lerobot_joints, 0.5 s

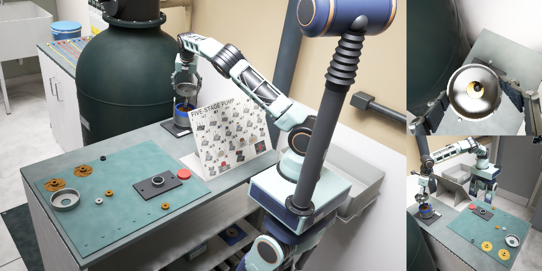R joints -20 61 -48 55 30 61 32, 750 -69 221, 24 -25 -94, -72 -69 0, 99. Torso joints 447. Base. Camera -464 913 974, 62 -57 -55, -64 -77 8
{"j1.pos": -20.0, "j2.pos": 60.6, "j3.pos": -47.5, "j4.pos": 54.9, "j5.pos": 30.3, "j6.pos": 60.8, "j7.pos": 32.0, "grip.pos": 72, "t1.pos": 447.3, "forward.pos": 0.0, "left.pos": 0.0, "turn_left.pos": 0.0}

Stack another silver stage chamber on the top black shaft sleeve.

{"j1.pos": -21.0, "j2.pos": 64.5, "j3.pos": -47.4, "j4.pos": 58.6, "j5.pos": 33.5, "j6.pos": 54.7, "j7.pos": 30.9, "grip.pos": 64, "t1.pos": 446.9, "forward.pos": 0.0, "left.pos": 0.0, "turn_left.pos": 0.0}
